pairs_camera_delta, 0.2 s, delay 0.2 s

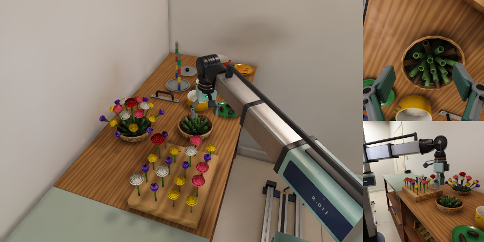R 95 -27 1107, -1 77 63, -98 11 -15, 83. Camera 773, 1 -77 -64

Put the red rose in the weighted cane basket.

position x=-19 y=+1 z=+39 rotation rx=-0.1 ry=+6.5 rz=+5.4
